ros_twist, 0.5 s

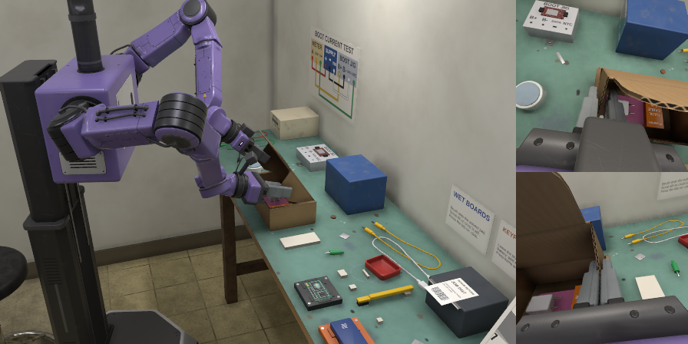R 549 -100 114, 92 27 -29, 28 -96 1, 6. L 496 88 131, 72 19 -66, 25 -97 -1, 16. Base. Camera 444 -1313 779, 2 89 -45, 100 -3 -1

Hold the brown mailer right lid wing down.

right_twist: {linear: {x: 0.000, y: 0.000, z: 0.000}, angular: {x: 0.00, y: 0.00, z: 0.00}}
right_gripper: {position: 0.004}
left_twist: {linear: {x: -0.074, y: -0.023, z: 0.091}, angular: {x: 0.09, y: 0.12, z: -0.22}}
left_gripper: {position: 0.023}
cmd_vel: {linear: {x: 0.000, y: 0.000}, angular: {z: 0.000}}
